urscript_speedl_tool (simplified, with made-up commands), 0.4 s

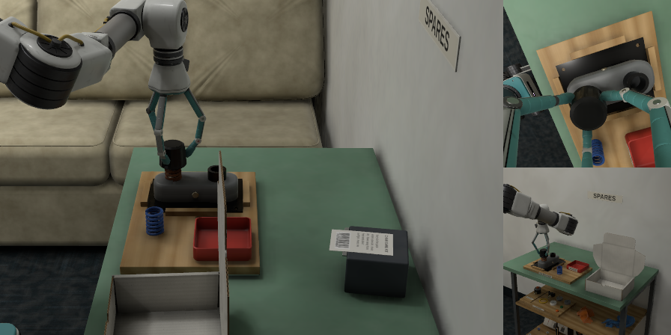R -159 738 1580, 0 100 -1, 68 -1 -73, 46, tips 0 -28 197, 27 15 198, -26 15 198. Base. Camera 862, 0 44 90, 100 -1 0

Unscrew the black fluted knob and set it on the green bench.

speedl(in_tool([-0.003, 0.001, 0.000, 0.01, 0.01, -2.07]), a=5)
rq_move(209)
set_thumb([0.000, 0.000, 0.000])
set_index([0.000, 0.000, 0.000])
set_middle([0.000, 0.000, 0.000])
set_base([0.000, 0.000, 0.000])
